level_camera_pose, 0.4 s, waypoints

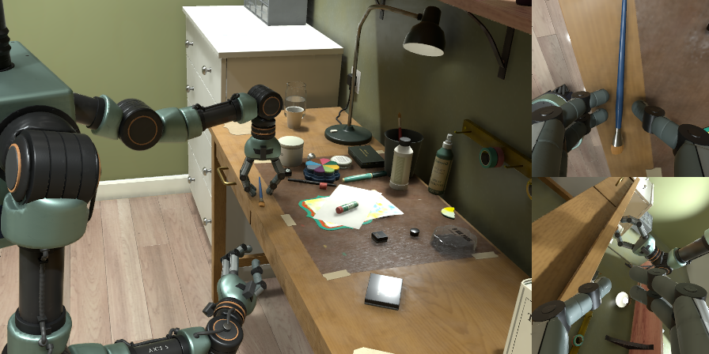R -8 729 1118, 20 -12 97, -68 -73 5, 19, tips 0 -18 146, 12 17 147, -12 17 147. L 15 725 1439, 0 100 0, 100 0 4, 24, tips 0 21 146, 12 -20 146, -12 -21 146. Camera 741, 2 43 90, 100 -4 0
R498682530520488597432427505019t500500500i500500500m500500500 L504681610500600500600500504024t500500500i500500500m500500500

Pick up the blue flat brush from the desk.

Rt500500499 L504682610500600500600500504012t500493500i500507500m500506500
